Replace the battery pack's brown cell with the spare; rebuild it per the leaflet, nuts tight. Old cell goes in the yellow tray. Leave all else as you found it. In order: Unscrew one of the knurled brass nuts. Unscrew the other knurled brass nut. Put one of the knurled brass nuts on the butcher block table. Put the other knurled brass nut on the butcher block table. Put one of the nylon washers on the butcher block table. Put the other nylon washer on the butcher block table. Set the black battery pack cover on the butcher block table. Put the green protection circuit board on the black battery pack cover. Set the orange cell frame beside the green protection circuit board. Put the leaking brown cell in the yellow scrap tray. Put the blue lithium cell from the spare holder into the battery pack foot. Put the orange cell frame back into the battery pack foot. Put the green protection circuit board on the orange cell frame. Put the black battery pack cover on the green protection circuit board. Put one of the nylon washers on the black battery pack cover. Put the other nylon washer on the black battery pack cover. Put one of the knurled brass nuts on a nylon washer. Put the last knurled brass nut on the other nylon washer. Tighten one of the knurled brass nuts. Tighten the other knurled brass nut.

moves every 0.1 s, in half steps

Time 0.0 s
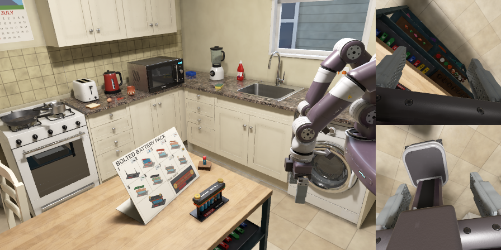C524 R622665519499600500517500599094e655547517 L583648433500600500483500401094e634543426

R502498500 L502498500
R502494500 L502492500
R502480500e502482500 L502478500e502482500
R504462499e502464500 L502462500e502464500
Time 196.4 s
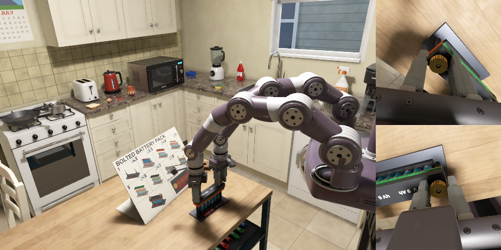C524 R526684502500600500570500571036e575578502 L499684477500600500508500600035e541577454

R504498500500394500500 L504498500500394500500
R502498500500392500500 L504500500500394500500
R502498500498392500500 L504498500498394500500
R502498500498394500500 L504498500498392500500
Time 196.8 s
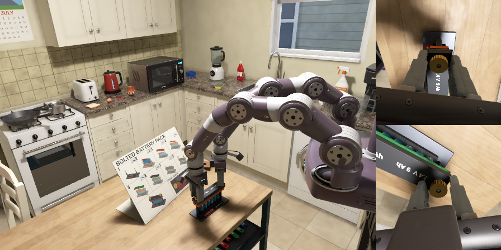C524 R526684502500600500500500600036e575578502 L499684477501600500436500577035e541576453

R502498500500394502500 L502498500498392502500
R502498500500394502500 L502498500500394502500
R502498500498394500500 L504498500500394500500
R502498500498394500500 L504498500500394500500
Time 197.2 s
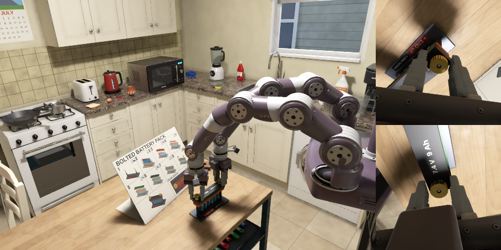C524 R526684502500600499430501571036e575578502 L499685477500600500400500509035e541576453

R502498500500392500500 L502498500498394500500
R504498500500392502500 L502498500498394500500
R504498500498394502500 L502498500500394500500
R504498502498394500500 L504498502500394500500
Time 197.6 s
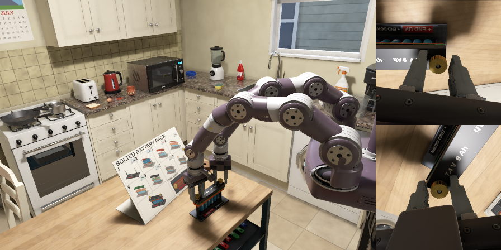C524 R526684502500600499400500502036e576578502 L499685477500600500422500437035e541576453

R502498502500394500500 L504498502500392500500
R502498500500394502500 L502498500500392500500
R502498500500394502500 L502498500500394500500
R502498500500408500482 L502496500500408500482
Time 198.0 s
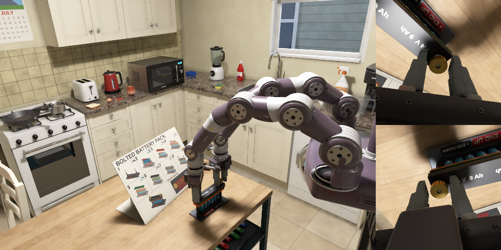C524 R526684502500600500427500432036e576578502 L499685477500600500488500401035e541577453

R502498500500480500500 L504496500500480500500
R502498500500558500500 L504498500500558500500
R504498500500598500500 L504498500500600500500
R504498500500606500500 L504498500500606500500
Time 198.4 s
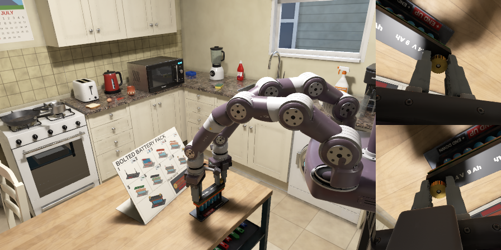C524 R526684502500600500406500465025e575578502 L499685477500600500450500413024e541576453

R504498500500608500500 L504498500500606500500
R504498500502608500490 L504498500502608500490
R504498500502606500500 L504498500502608500500
R504498500500606500500 L504498500500606500500
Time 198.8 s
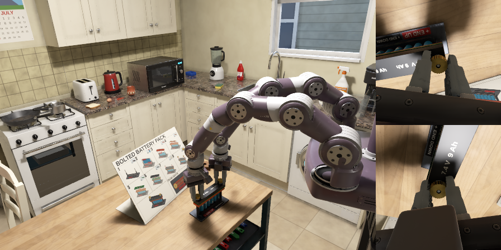C524 R526684502500600500409500541025e576578502 L499685477500600500404500473024e541576453

R502498500500606498500 L502498500500606500500
R502498502500606498500 L502498500500606500500
R502498500502606500500 L502498500500606500500
R502498500502608500500 L502498500502608500500
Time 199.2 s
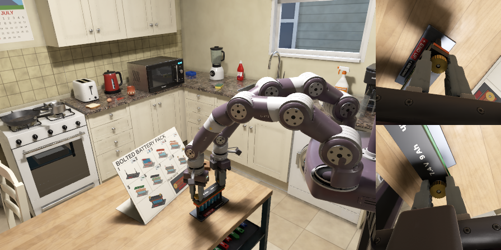C524 R526684502500600500463500593025e575578502 L499685477500600500412500548024e541576454

R502498500500608500500 L504498500502608498500
R502498500500608500500 L504498500500606500500
R502498500500606500500 L504498500500606500500
R502498500502606500500 L504498500500608500500
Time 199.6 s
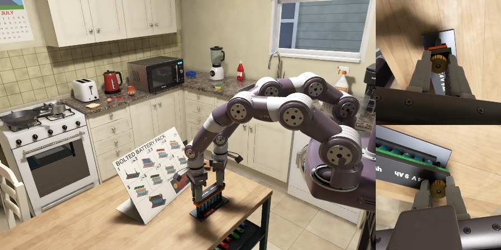C524 R526684502500600500539500592025e575578502 L499685477500600500471500596024e541576454

R502498500502606500500 L504498500500608500500
R502498500502600500500 L504498500500600500500
R502498500500564500500 L504498500500562500500
R502498500500526500500 L504498500500524500500
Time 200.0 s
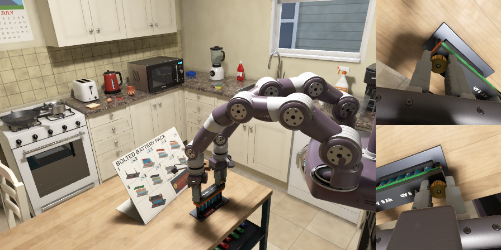C524 R526685502500600500583500556025e575578502 L499685477500600500527500596024e541576454

hold
hold
R502498500500456500511 L504498500500456500511
R502498500500412500500 L504498500500412500500
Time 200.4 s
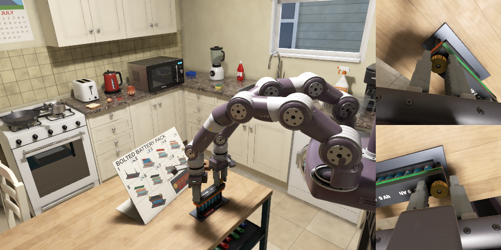C524 R526684502500600500570500571036e575578502 L499685477500600500509500600035e541576454

R504498500500394500500 L504498500500394500500
R504498500500394500500 L502498500500394500500
R504500500498392500500 L502498500500392500500
R502500500498392500500 L502498500500392500500
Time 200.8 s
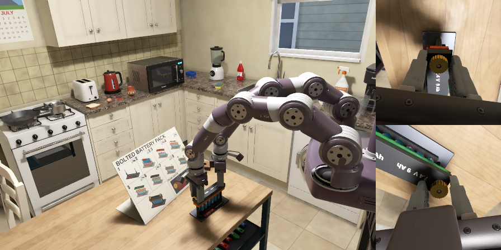C524 R526685502500600500500500600036e575578502 L499685477500600500436500577035e541577453

R502498502498394500500 L502496500498394500500
R504498502500394500500 L502496500498394500500
R504498500500394502500 L502498502500394500500
R504498500498394502500 L502498500500394500500
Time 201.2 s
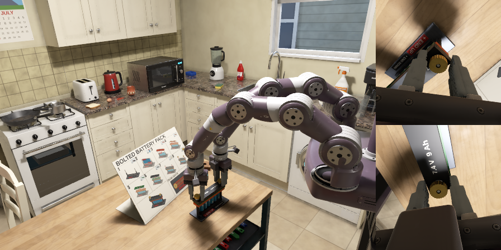C524 R526685502500600500430500571036e575578502 L499685477500600500401500510035e541576453

R502498500498394500500 L502498500498392500500
R502498500500392500500 L502498500498392500500
R502498500500392500500 L502498500500394502500
R502498500498394500500 L504498500500394502500
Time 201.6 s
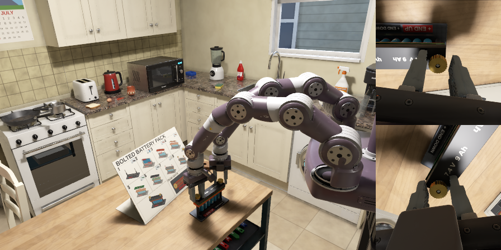C524 R526685502501600500400501501036e575578502 L499685477500600500422500437035e541576453

R502498500498394502500 L504498500500394500500
R504498502498394502500 L504498500500394500500
R504498502500394500500 L502498500500394500500
R502498500500406500482 L502498502500406500482
